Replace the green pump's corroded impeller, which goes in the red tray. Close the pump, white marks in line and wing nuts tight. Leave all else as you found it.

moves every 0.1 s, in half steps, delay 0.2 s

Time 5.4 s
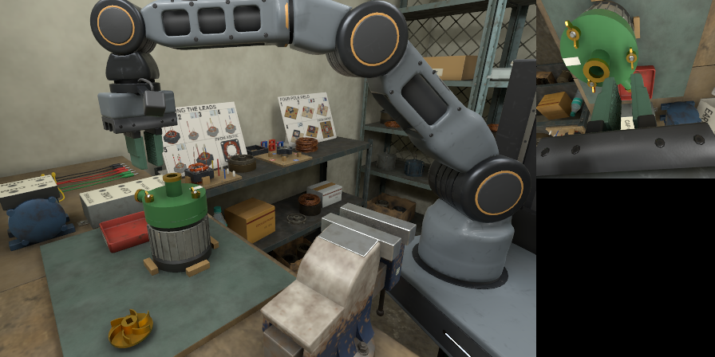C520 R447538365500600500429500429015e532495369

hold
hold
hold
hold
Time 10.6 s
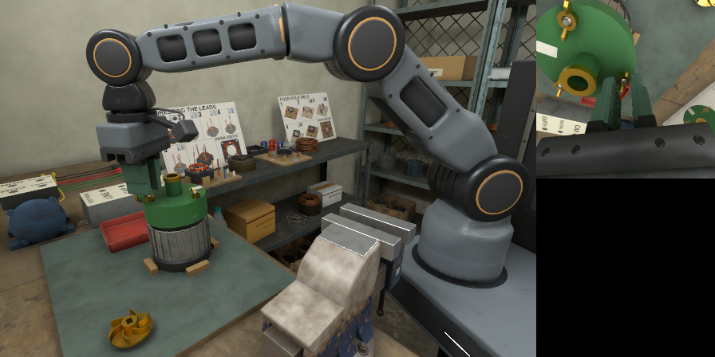C520 R448548363500600501463501407016e533495368

hold
hold
hold
hold
R501500497
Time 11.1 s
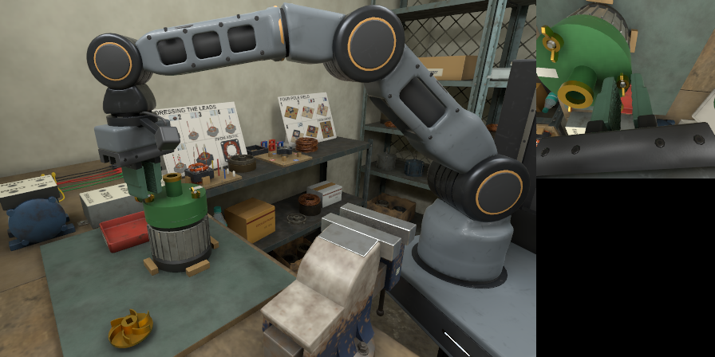C520 R448549363500600501446501416016e533495368

R503500498
R503500498
R502500496
hold
hold
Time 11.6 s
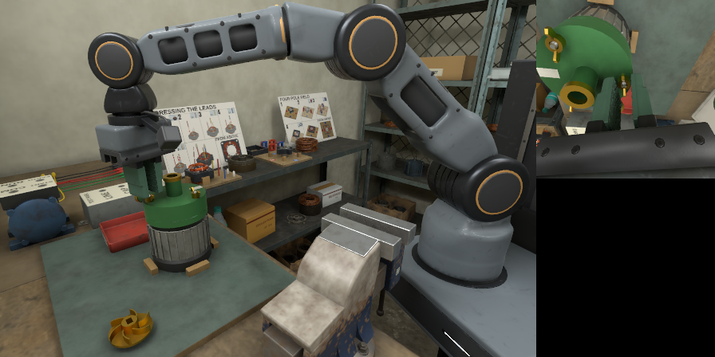C520 R448549363500600501446501416016e533494368

R499504498500452500500
R499506498500402500500
R502506499500386500500
R501504497500384500500
R499502496500384500497
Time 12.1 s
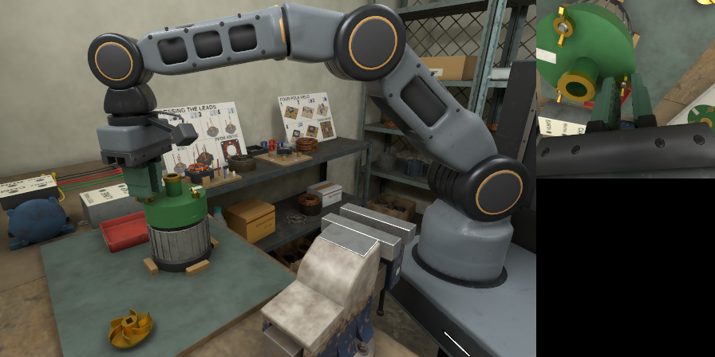C520 R448549363500600501480501402016e533494368

R501502497500384500509
R501502497500384500500
R499502498501386502500
R499502498501384502500
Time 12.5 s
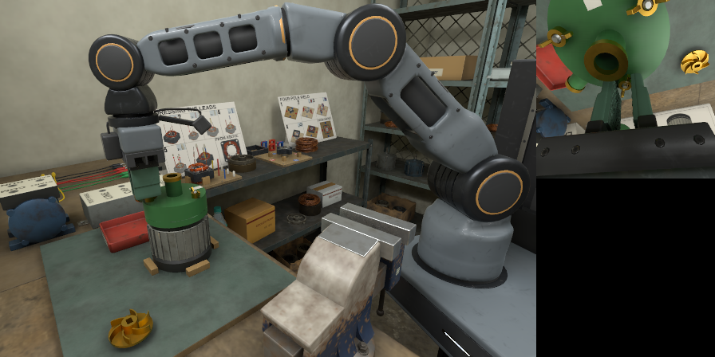C520 R449549363500600500563500422013e533494368

R499502498500382500500
R497502499500382500500
R496502501501384502500
R494502502501384502500
